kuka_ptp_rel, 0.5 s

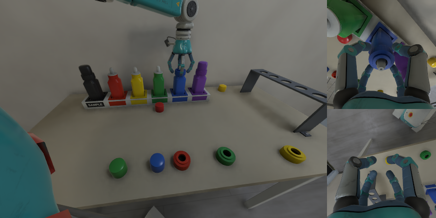R joints 71 62 -64 106 89 -90 -16, 455 -258 244, 1 0 -100, 27 96 1, 33, tips 0 -23 123, 23 0 123, 0 23 123, -23 0 123. L joints 77 42 -78 50 -87 78 61, 606 311 160, 1 -1 -100, 79 61 0, 58, tips 0 36 123, 36 0 123, 0 -35 123, -36 0 123. Torso joints 489. Base. Head 38 38. Camera 145 53 335, 62 48 -62, 61 -79 0

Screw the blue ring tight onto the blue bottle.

R: GRIP(32.6)
L: PTP_REL {A1 0.22, A2 0.09, A3 -0.42, A4 0.07, A5 0.46, A6 -0.07, A7 51.59}
L: GRIP(46.6)
L: SET_thumb({thumb_x 0.0, thumb_y -7.2, thumb_z -0.3})
L: SET_index({index_x -5.9, index_y 0.0, index_z -0.1})
L: SET_middle({middle_x 0.0, middle_y 6.6, middle_z 1.0})
L: SET_ring({ring_x 8.1, ring_y 0.0, ring_z 0.1})
